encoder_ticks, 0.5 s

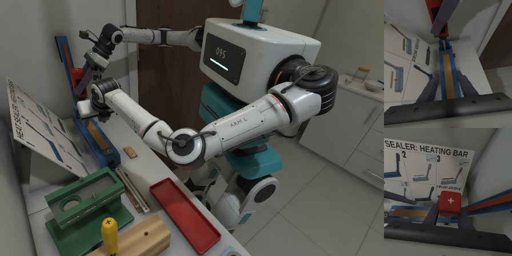R joints 45 74 -42 112 65 -63 26, 549 -363 212, 61 10 -78, 17 -99 0, 42. L joints 60 -6 -67 69 -120 61 -12, 502 -231 134, 16 -62 -77, -97 -25 0, 56. Torso joints 374. Base. Camera 499 519 599, -41 -73 -55, -90 42 12
2557,2888,1568,3327,2785,1336,2344,42,2730,1985,1282,2834,681,2739,1916,56,374,0,0,2048

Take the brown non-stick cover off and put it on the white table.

2564,3026,1626,3355,2999,1348,2186,32,2699,1946,1262,2735,680,2673,1860,56,375,0,0,2048
